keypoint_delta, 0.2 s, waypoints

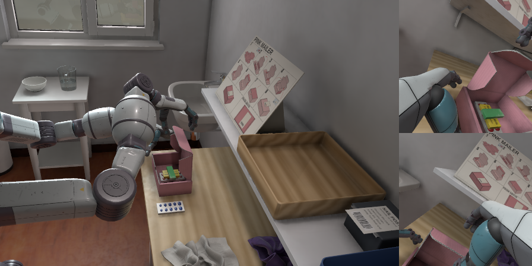R -26 709 1212, 22 97 5, 94 -23 24, 79, tips 21 8 154, 30 107 155, 5 107 155. L -77 913 1315, 21 53 -82, -97 0 -24, 119, tips 21 32 141, 30 -148 142, 6 -148 143. Base. Camera 1746, 4 51 86, 100 -8 0

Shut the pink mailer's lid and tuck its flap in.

R513527503485499500495506502t500499500i500500500m500500500 L503513481501500500501500500t500500500i500500499m500500500 B500500500
